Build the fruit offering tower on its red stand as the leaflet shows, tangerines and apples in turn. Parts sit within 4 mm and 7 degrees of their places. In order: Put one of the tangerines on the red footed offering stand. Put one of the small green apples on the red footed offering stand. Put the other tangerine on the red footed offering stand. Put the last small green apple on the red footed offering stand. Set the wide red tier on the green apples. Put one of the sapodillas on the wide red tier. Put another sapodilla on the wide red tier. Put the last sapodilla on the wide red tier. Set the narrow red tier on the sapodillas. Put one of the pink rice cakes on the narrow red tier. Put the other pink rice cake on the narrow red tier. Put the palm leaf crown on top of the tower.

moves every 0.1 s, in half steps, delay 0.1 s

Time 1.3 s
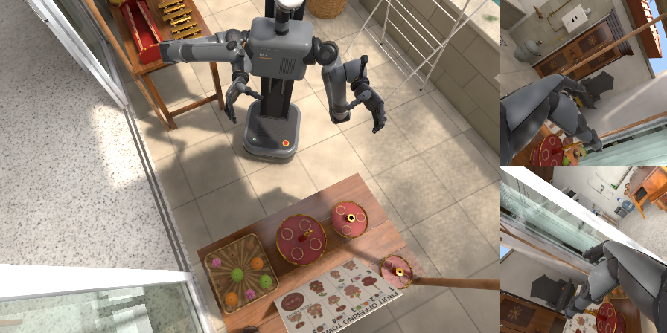C568 R491704387556488418418509443096t517487622i529606624m506607625r482607621e409728475 L592701374450489414415488552096t517513622i529394623m506393625r482393621e604793435

hold
R500494500 L500494500
R500482500e500482500 L500482500e500482500
R500466500e500464500 L500466500e500466502
R500454502e500456500 L500454502e500454498
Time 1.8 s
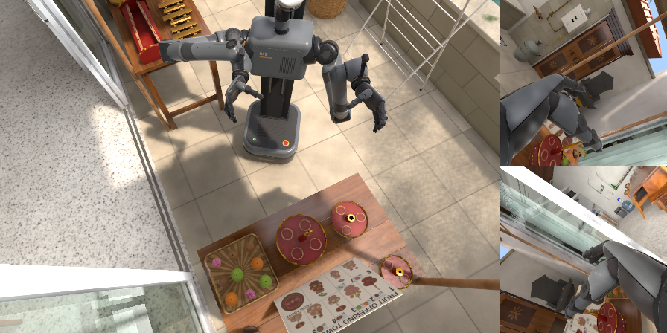C568 R491701387556488418418509443096t517487622i529606624m506607625r482607621e409726475 L592698374450489414415488552096t517513622i529394623m506393625r482393621e604791435

R500450502e500458500 L500450502e499452492
R500452500e500460500 L500454502e499454494
R500460500e500460500 L500460500e500460498
R500464500e500462500 L500464500e500464502
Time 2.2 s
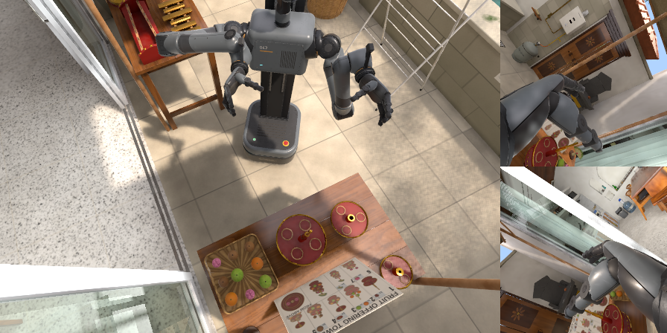C568 R492690387556488418418508443096t517487622i529606624m506607625r482607621e409717474 L592688374450489414415488552096t517513622i529394623m506393625r482393621e604781434

R500464500e500462500 L500464500e500464502
R500470502e498464500 L500468500e501468506
R500484502e498474502 L500482500e501482512
R500496500
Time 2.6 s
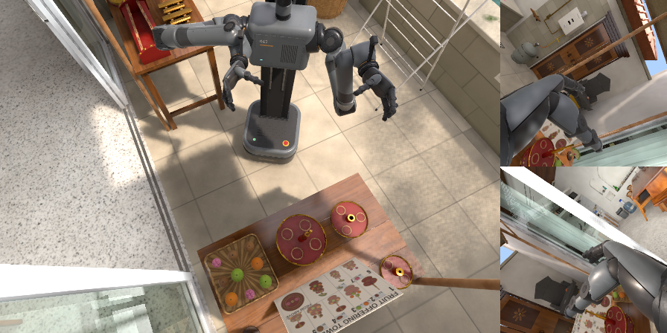C568 R492683387556488418418509443096t517487622i529606624m506607625r482607621e409708474 L592681374450489414415488552096t517513622i529394623m506393625r482393621e604773434

hold
hold
hold
hold
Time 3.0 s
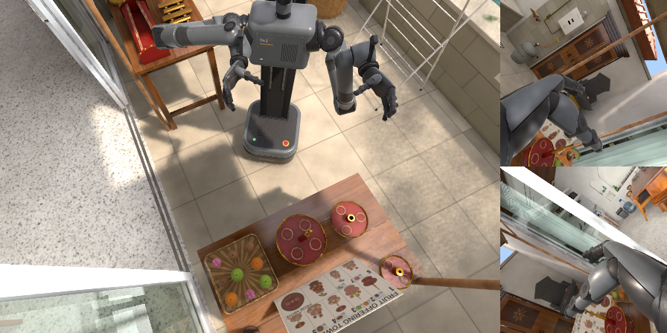C568 R492684387556488418418509443096t517487622i529606624m506607625r482607621e409707475 L592681374450489414415488552096t517513622i529394623m506393625r482393621e604772435

L500504500502500498500
L495518492505502491500
L488542481510506483500
L483570469516510474500
L479600464521514466500e513540549
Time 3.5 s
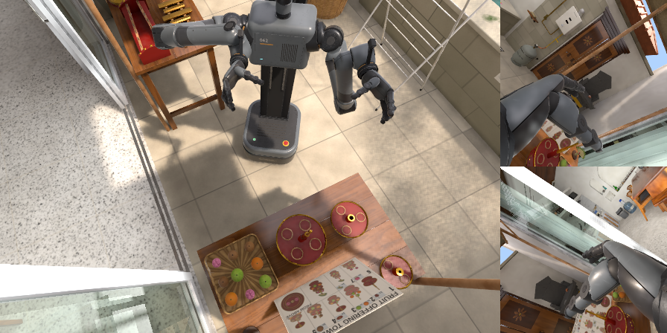C568 R491683387556488418418509443096t517487622i529606624m506607625r482607621e409707475 L591686372447496415415492553096t517513622i529394623m506393625r482393621e606774438

L475624466526520459500e514544561
L473648472530524455500e519546575
L472668483532528453500e520544588
L476682496532534453500e521540598
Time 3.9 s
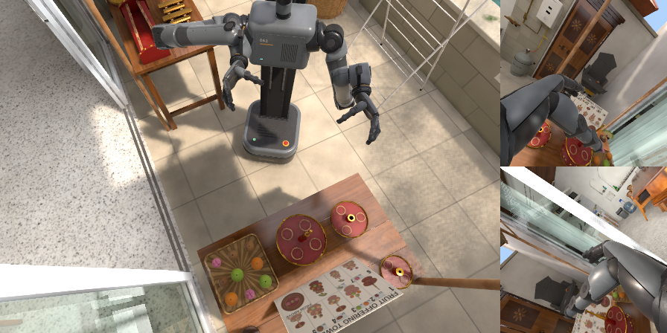C568 R491683387556488418418509443096t517487622i529606624m506607625r482607621e409707475 L585714365440529426424505564096t517513622i529394623m506393625r482393621e609784451

L479688512530538457500e520534605
L483688530529538461500e518526607
L486678545527538467500e516516605
L489662557524536474500e513506599
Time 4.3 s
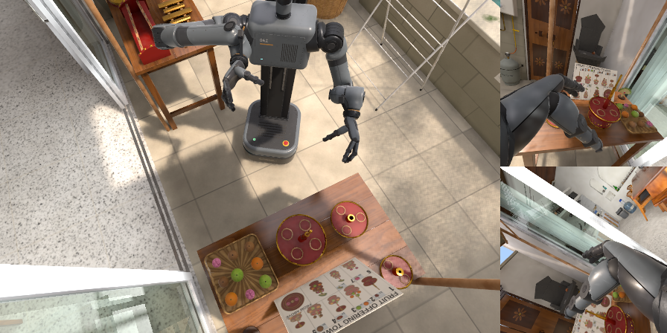C568 R492683387556488418418508443096t517487622i529606624m506607625r482607621e409707475 L580756368439564453447511584096t517513622i529394623m506393625r482393621e614792474

L492642563520534480500e511500591
L496620563517530484500e507496580
L497594557513524489500e506494564
L498568544509516493500e504492546
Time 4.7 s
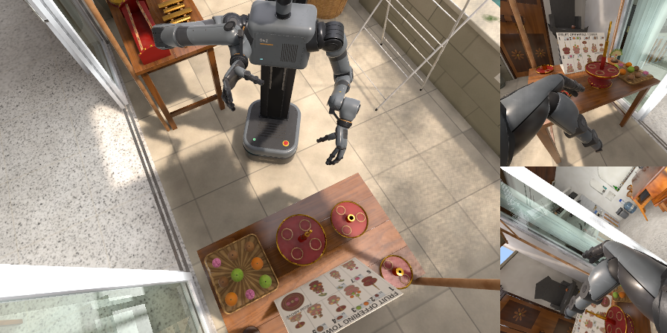C568 R492683387556488418418508443096t517487622i529606624m506607625r482607621e409707475 L578789383442579480472504596096t517513622i529394623m506393625r482393621e616792495

L499540528506510495500e503494528
L499518512
hold
L500500500502500500500
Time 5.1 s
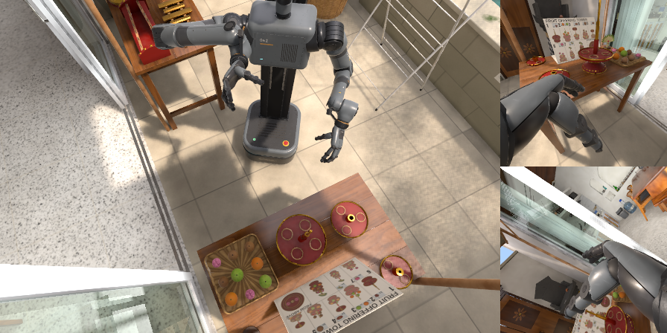C568 R492683387556488418418508443096t517487622i529606624m506607625r482607621e409707475 L578799390444582488481501598096t517513622i529394623m506393625r482393621e616791503

hold
hold
hold
R506504501502496498500
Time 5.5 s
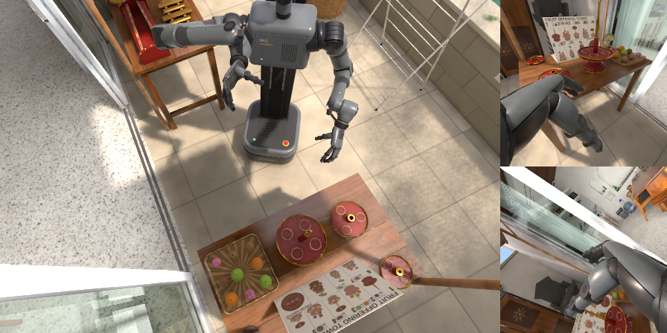C568 R492683387556488418418508443096t517487622i529606624m506607625r482607621e409707475 L578799390444582489481500598096t517513622i529394623m506393625r482393621e616791502

R516514501507492493500
R526522504511486489500
R537528507515480485500
R547536510520476478500
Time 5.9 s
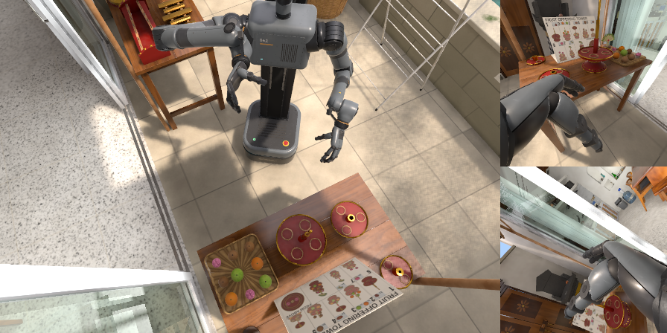C568 R496687388562489422424517437096t517487622i529606623m506607625r482607621e409708474 L578799390444582489481500598096t517513622i529394623m506393625r482393621e616791502

R556538515526472474500
R564538522529466469500e502536480
R569536532533462463500e506544477
R572530541536460454500
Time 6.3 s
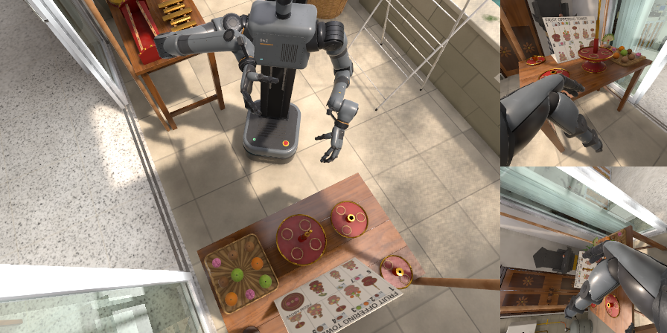C568 R510695392576488436447546428096t517487622i529606623m506607625r482607621e410714469 L578799390444582489481500598096t517513622i529394623m506393625r482393621e616791502

R573518551539458446500 L500500500
R570504560545456440500
R560486565550456433500
R546466564553456427500
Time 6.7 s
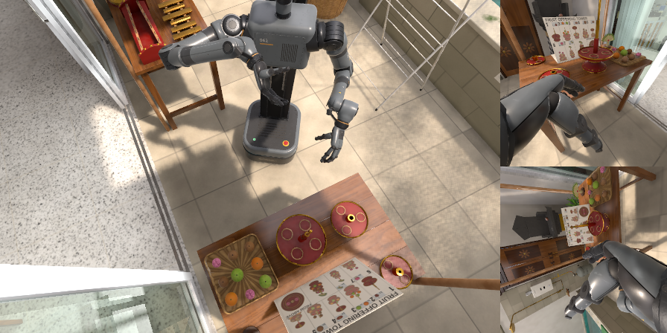C568 R526698405584469455497580440096t517487622i529606623m506607625r482607621e412725465 L578799390444582489481500598096t517513622i529394623m506393625r482393621e616791502

R530446560555456421500e515574491
R507430552558456414500e516576499
R488424543560458414500e518578502
R477430532559460418500e522572504
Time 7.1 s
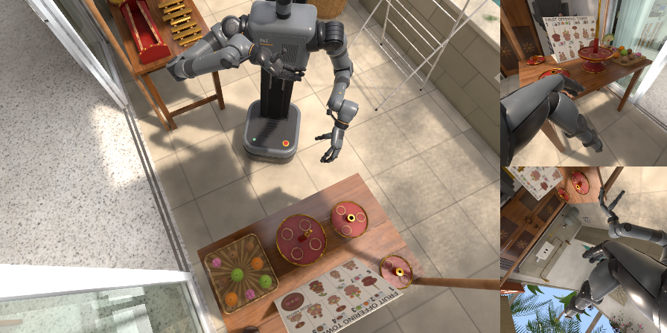C568 R530684417568438460562577487096t517487622i529606623m506607625r482607621e415740462 L578799390444582489481500598096t517513622i529394623m506393625r482393621e616791502

R472442521557462424500e523566506
R462454502557466426500e523562510
R452466476563470426500e523560512
R443482451570476429500e525560512
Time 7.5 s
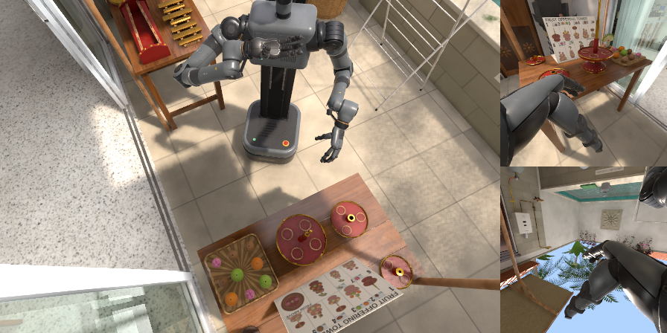C568 R522671419540428443591525533096t517487622i529606623m506607625r482607621e419753464 L578799390444582489481500598096t517513622i529394623m506393625r482393621e616791502

R442504433574480433500e527556514
R456522434575480441500e525548512
R487530451570474455500e520530504
R516534472565468466500e518516496
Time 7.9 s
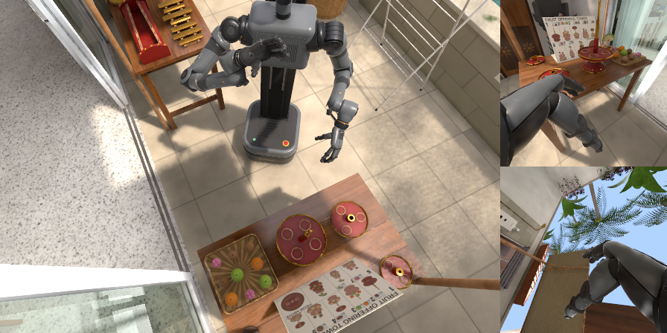C568 R511674405524455414580459544096t517487622i529606623m506607625r482607621e424764467 L578799390444582489481500598096t517513622i529394623m506393625r482393621e616791502

R522548474567470470500e516516499
R488582441579484468500e514532519
R435630406593502465500e513554551
R402672401601514464500e513566575
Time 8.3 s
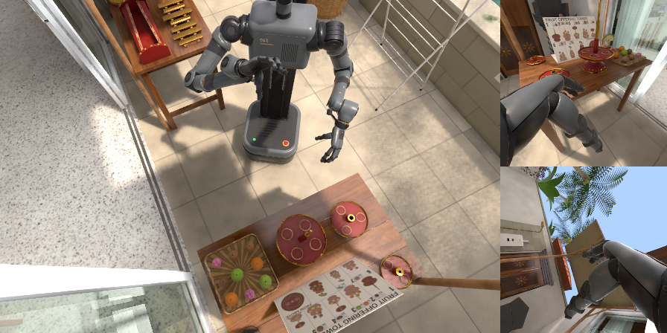C568 R510690393533500405558421520096t517487622i529606623m506607625r482607621e427769468 L578799390443582489481500598096t517513622i529394623m506393625r482393621e616791502

R399694427599516467500e518562583
R412702462596516471500e520554587
R429700495590512474500e520546585
R444688521584508476500e522538580
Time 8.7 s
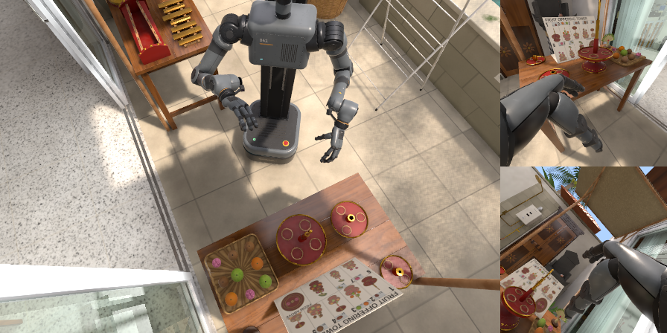C568 R490735381531558425535419452096t517487622i529606623m506607625r482607621e431782486 L578799390444582489481500598096t517513622i529394623m506393625r482393621e616791502

R456674542578506479500e521528576
R467654559572504479500e521520572
R476632570566500480500e520516566
R485610574558498480500e518510561
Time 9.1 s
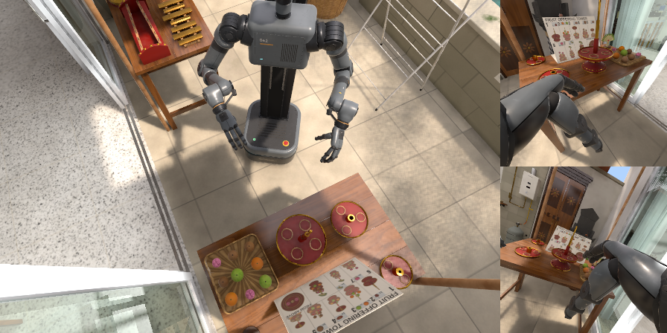C568 R482774393543584466520455413096t517487622i529606623m506607625r482607621e436789504 L578799390444582489481500598096t517513622i529394623m506393625r482393621e616791502

R491592573551498483500e515506555
R494574569543498486500e514504547
R496558563535496489500e512502539
R499542552529496489500e511500531
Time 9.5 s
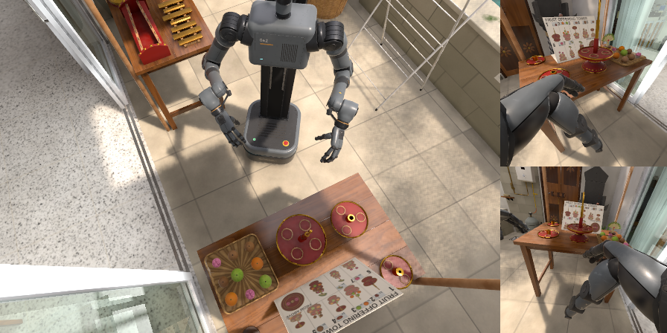C568 R480793411555583498518486403096t517487622i529606623m506607625r482607621e440791516 L578799390444582489481500598096t517513622i529394623m506393625r482393621e616791502

R500530540523498492500e508500523
R501520528516498495500e505500516
R499512516508498497500
R499504506
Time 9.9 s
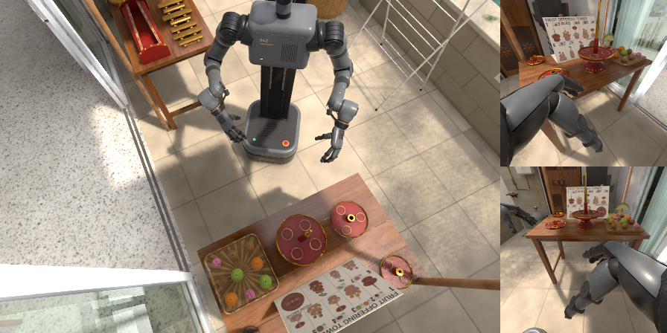C568 R481799419560579511519499402096t517487622i529606623m506607625r482607621e442791522 L578799390444582489481500598096t517513622i529394623m506393625r482393621e616791502

R498500502502500500500
R500500500
hold
hold
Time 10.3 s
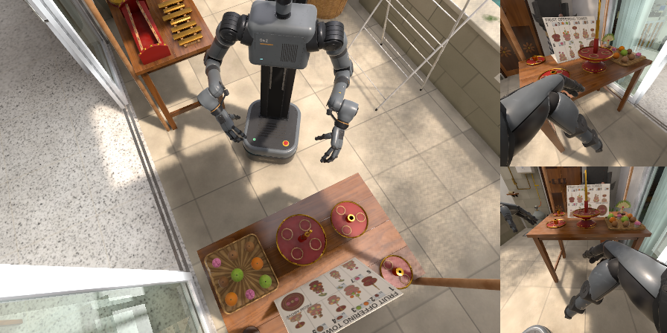C568 R481799420560579512519500402096t517487622i529606623m506607625r482607621e442791523 L578799390444582489481500598096t517513622i529394623m506393625r482393621e616791502

Lr500501500
Lr502518501
Lr504548490
Lr505562462
Lr503545451
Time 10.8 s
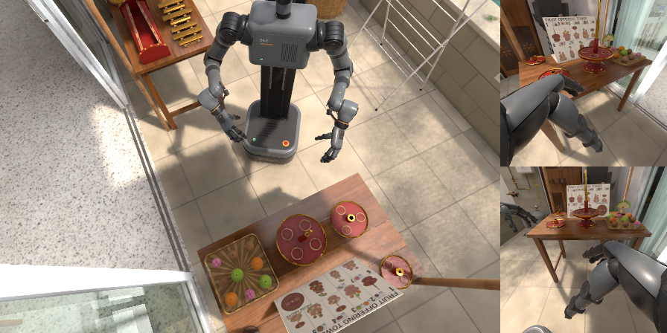C568 R481799420560579512519500402096t517487622i529606623m506607625r482607621e442791523 L578799390444582489481500598096t517513622i529394623m506393625r485428618e616791502

Lr501519461
hold
Lr500501493
Lr500499495
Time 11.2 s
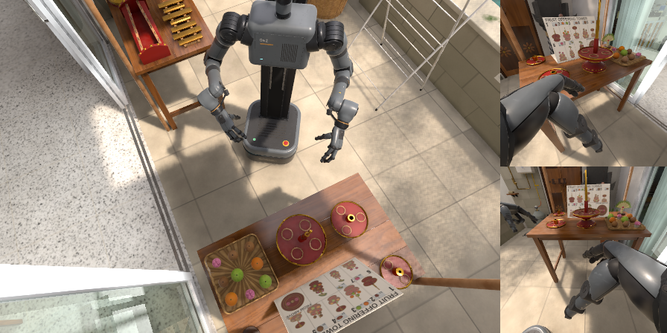C568 R481799420560579512519500402096t517487622i529606623m506607625r482607621e442791523 L578799390444582489481500598096t517513622i529394623m506393625r487461571e616791502

Rr500499500
Rr502482501
Rr504452490
Rr505438462
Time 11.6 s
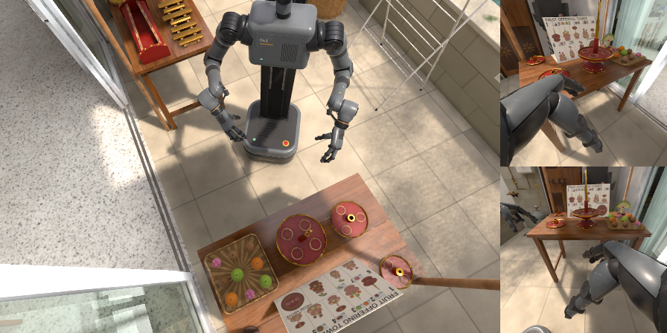C568 R481799420560579512519500402096t517487622i529606623m506607625r483596622e442791523 L578799390444582489481500598096t517513622i529394623m506393625r487459567e616791502

Rr503455451
Rr501481461
hold
Rr500499493
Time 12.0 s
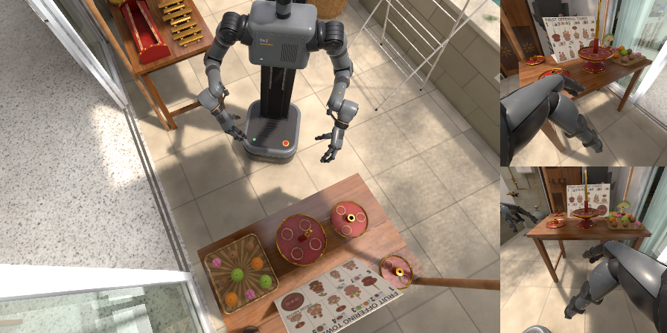C568 R481799420560579512519500402096t517487622i529606623m506607625r487540573e442791523 L578799390444582489481500598096t517513622i529394623m506393625r487459567e616791502

Rr500501495
B500500496
B499500490
B499500480
